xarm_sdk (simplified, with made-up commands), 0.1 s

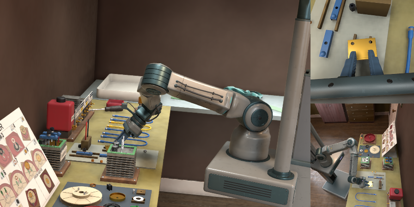R 619 -50 854, 54 33 -78, 51 -86 -1, 23. Base. Camera -163 1778 1533, 31 -92 -24, -94 -34 8
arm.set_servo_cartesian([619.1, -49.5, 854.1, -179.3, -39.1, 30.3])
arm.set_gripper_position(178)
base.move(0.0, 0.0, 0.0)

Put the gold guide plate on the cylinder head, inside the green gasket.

arm.set_servo_cartesian([614.8, -44.3, 869.7, -179.3, -39.1, 30.0])
arm.set_gripper_position(138)
base.move(-0.2, 0.0, 0.0)
